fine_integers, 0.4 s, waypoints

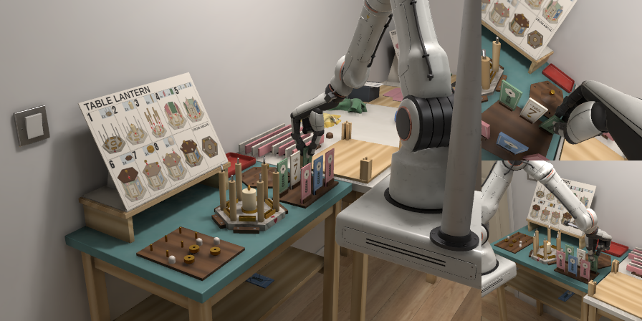R 543 -298 110, 0 1 -100, 100 3 0, 0, tips 22 55 177, 34 76 178, 9 76 178, -14 58 84, -30 57 77. Base. Camera -338 1160 720, 58 -73 -35, -79 -61 -3
54260,-29771,11008,-21813,-22496,-37,0,2162,5467,17657,3397,7551,17814,884,7583,17806,-1387,5817,8356,-2958,5706,7726,0,0,0

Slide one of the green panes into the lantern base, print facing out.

54548,-28426,24445,-23339,-20992,-28,0,2254,6440,17370,3269,7085,17656,900,7129,17598,-1394,5834,8349,-2856,5697,7789,1,-1,2
